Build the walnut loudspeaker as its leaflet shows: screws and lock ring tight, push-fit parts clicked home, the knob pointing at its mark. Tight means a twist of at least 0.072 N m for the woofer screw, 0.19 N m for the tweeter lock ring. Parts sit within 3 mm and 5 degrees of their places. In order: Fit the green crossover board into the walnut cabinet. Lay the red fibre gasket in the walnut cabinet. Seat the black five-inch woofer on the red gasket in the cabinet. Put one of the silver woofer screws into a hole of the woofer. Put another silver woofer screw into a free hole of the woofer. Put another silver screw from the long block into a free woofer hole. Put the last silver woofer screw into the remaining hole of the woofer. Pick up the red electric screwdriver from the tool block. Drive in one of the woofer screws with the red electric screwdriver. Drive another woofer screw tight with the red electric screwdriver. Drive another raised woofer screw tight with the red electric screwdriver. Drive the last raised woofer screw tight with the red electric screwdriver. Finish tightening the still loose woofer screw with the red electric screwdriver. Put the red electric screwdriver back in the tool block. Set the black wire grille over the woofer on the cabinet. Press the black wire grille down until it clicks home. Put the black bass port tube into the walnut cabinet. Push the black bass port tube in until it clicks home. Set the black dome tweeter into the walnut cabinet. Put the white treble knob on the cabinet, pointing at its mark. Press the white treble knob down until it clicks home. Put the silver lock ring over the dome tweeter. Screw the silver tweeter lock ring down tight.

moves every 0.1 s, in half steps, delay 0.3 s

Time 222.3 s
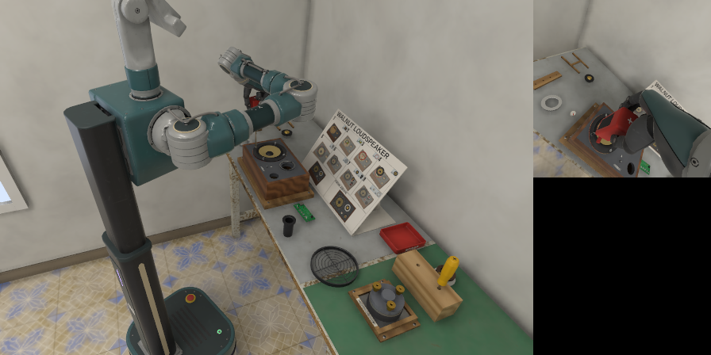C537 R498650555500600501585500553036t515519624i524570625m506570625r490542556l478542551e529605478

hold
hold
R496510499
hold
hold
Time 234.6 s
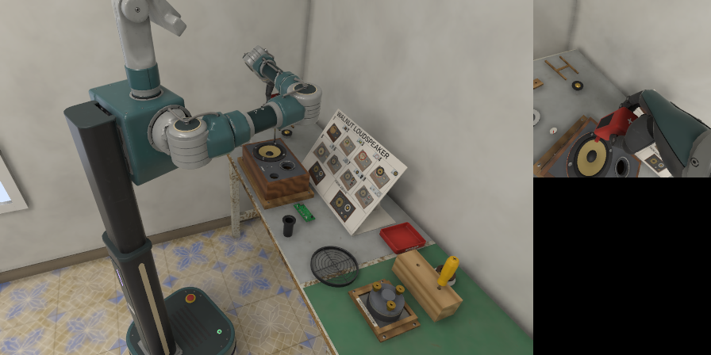C537 R518650564500600500585500553036t517519624i524570625m506570625r490542556l478542551e531606474

hold
hold
hold
R496508499
hold
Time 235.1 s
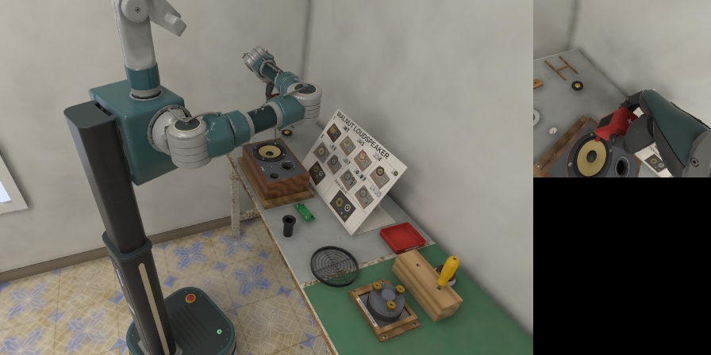C537 R518650564500600500585499553036t517519624i524570625m506570625r490542556l478542551e531606474

hold
hold
hold
hold
hold
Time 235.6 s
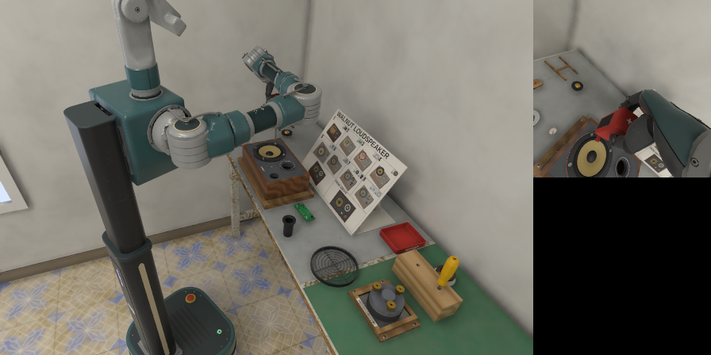C537 R518650564501600501585499553036t517519624i524570625m506570625r490542556l478542551e531606474

hold
hold
hold
hold
hold
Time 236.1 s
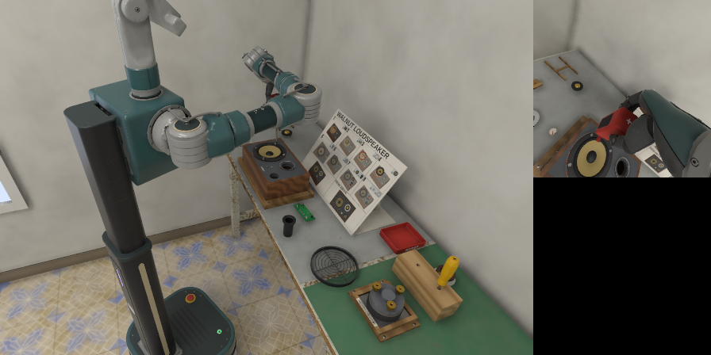C537 R518650564501600501585499553036t517519624i524570625m506570625r490542556l478542551e531606474

hold
hold
hold
hold
hold
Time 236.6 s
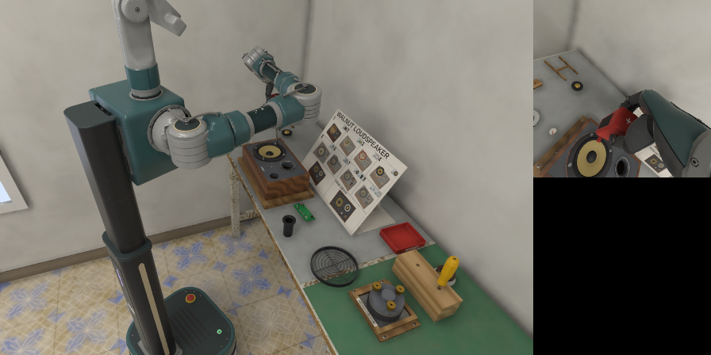C537 R518650564501600501585499553036t517519624i524570625m506570625r490542556l478542551e531606474

hold
hold
hold
hold
hold
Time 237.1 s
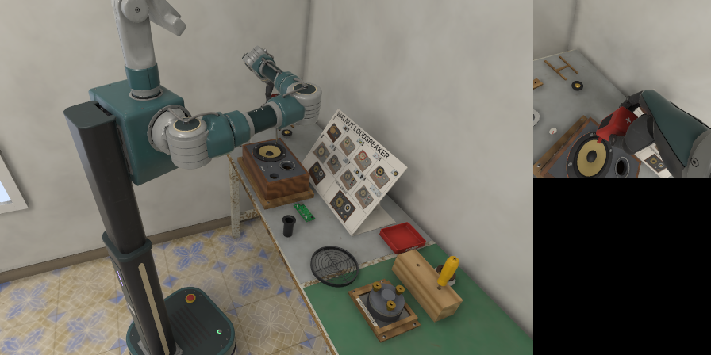C537 R518651564501600500585499553036t517519624i524570625m506570625r490542556l478542551e531606475

R497508499
hold
hold
hold
hold
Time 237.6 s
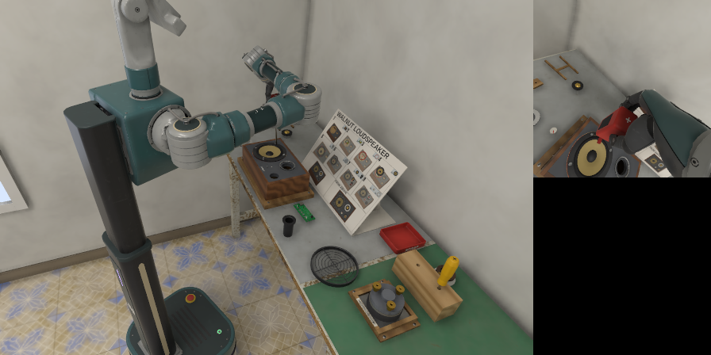C537 R518651564500600500585500553036t517519624i524570625m506570625r490542556l478542551e531606475

hold
hold
hold
hold
hold
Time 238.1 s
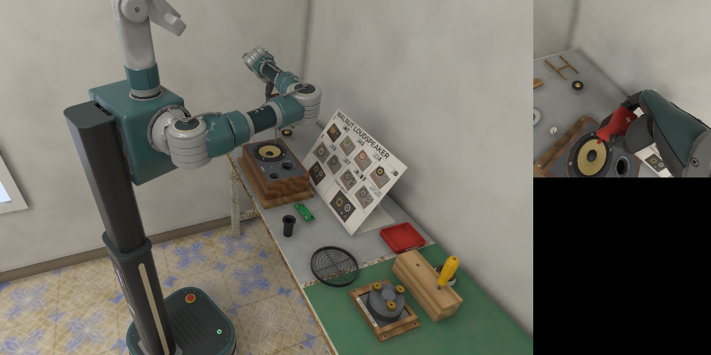C537 R518651564500600500585500553036t517519624i524570625m506570625r490542556l478542551e531606475

hold
hold
Rt501532490i498485496m499487496
hold
hold
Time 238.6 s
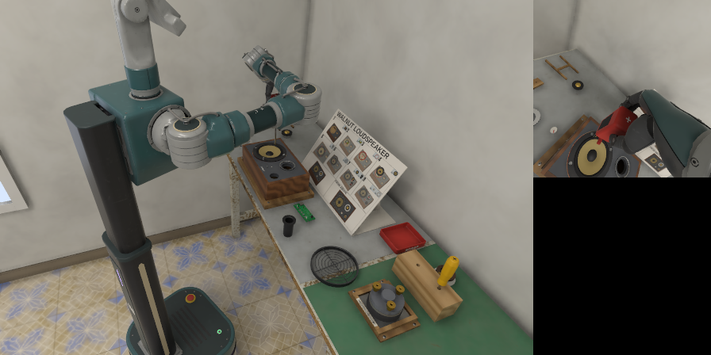C537 R518651564500600500585500553036t518519624i524570625m506570625r490542556l478542551e531606475

hold
hold
hold
hold
hold
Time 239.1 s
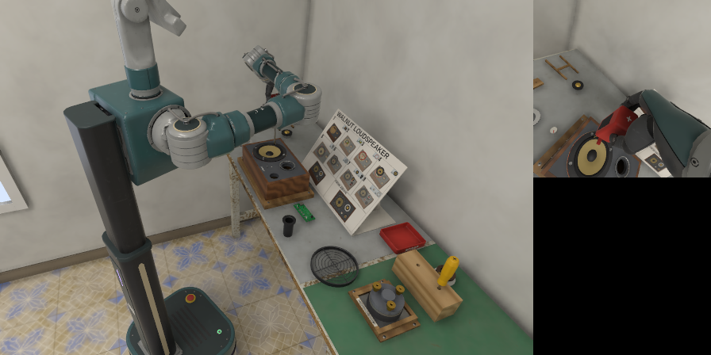C537 R518651564500600500585500553036t517520624i523571625m506571625r490542556l478542551e531606475

hold
hold
Rt500531491m500485495
hold
hold
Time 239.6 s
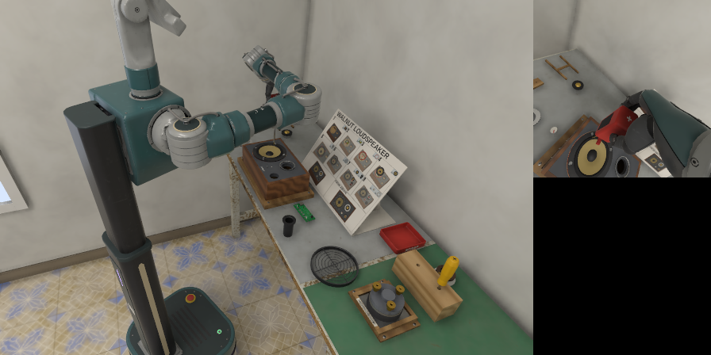C537 R518650564500600500585500553036t517520624i523571626m506571625r490542556l478542551e531606475

hold
hold
hold
hold
hold
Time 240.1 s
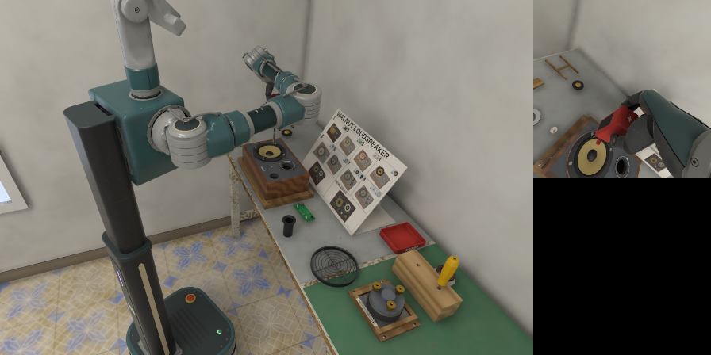C537 R518650564500600500585500553036t516520624i524571626m506571626r490542556l478542551e531606475

hold
R497506497
R496502495500502500500
R495500493500504500500
R496500489501508497500
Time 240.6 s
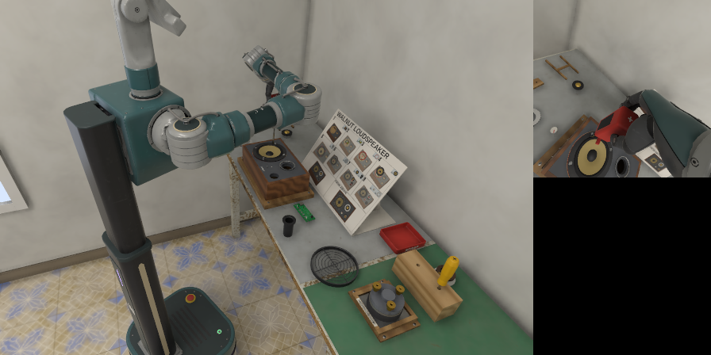C537 R518650564500600500585500553036t516520624i524571626m506571626r490542556l478542551e531606475

R495500485501508497500
R495500485499508498500t503531491m500484494
hold
hold
R496500499
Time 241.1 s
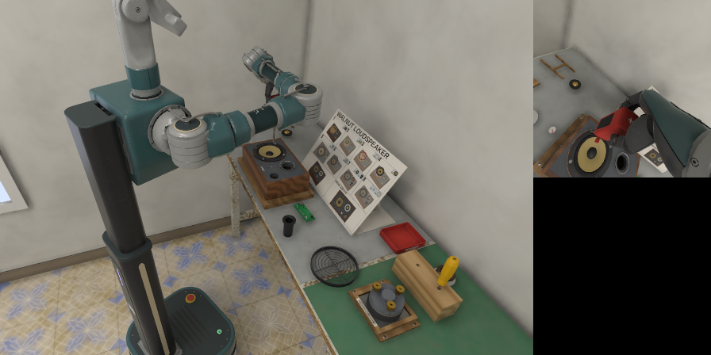C537 R518650561500600500587500549036t516520624i524571625m506571626r490542556l478542551e532606474

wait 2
R496488499
R496476499
R496466501
R497468499
R497478499
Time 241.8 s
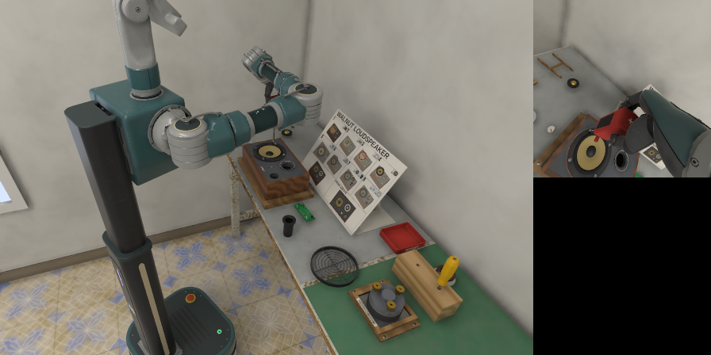C537 R517650560500600500588500548036t516520624i524571625m507571626r490542556l478542551e532606474

Rt504531491
hold
hold
R501496508500496500500
R508496516500490500500
